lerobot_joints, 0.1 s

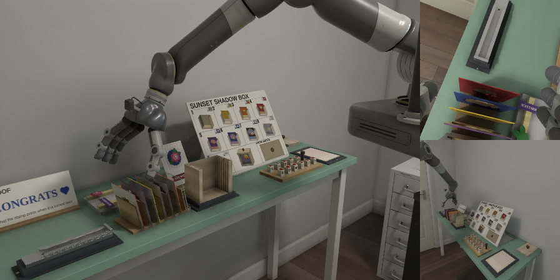R joints -69 55 -13 74 42 49 -23, 334 724 185, -18 49 -85, 84 53 13, 133, tips 0 -79 176, 30 77 178, 0 77 178, -30 77 178. Torso joints 830. Camera -643 906 538, 88 -38 -29, -39 -92 -1
{"j1.pos": -68.7, "j2.pos": 54.7, "j3.pos": -12.8, "j4.pos": 73.9, "j5.pos": 41.6, "j6.pos": 49.1, "j7.pos": -23.0, "grip.pos": 88, "thumb_x.pos": 0.0, "thumb_y.pos": -79.4, "thumb_z.pos": 175.9, "index_x.pos": 30.3, "index_y.pos": 77.3, "index_z.pos": 178.2, "middle_x.pos": 0.0, "middle_y.pos": 77.3, "middle_z.pos": 178.2, "ring_x.pos": -30.3, "ring_y.pos": 77.3, "ring_z.pos": 178.2, "t1.pos": 830.3}

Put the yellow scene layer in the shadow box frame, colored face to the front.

{"j1.pos": -68.7, "j2.pos": 54.5, "j3.pos": -12.7, "j4.pos": 74.5, "j5.pos": 42.2, "j6.pos": 48.3, "j7.pos": -23.2, "grip.pos": 88, "thumb_x.pos": 0.0, "thumb_y.pos": -79.4, "thumb_z.pos": 175.6, "index_x.pos": 30.3, "index_y.pos": 77.7, "index_z.pos": 178.0, "middle_x.pos": 0.0, "middle_y.pos": 77.7, "middle_z.pos": 178.0, "ring_x.pos": -30.3, "ring_y.pos": 77.7, "ring_z.pos": 178.0, "t1.pos": 830.2}
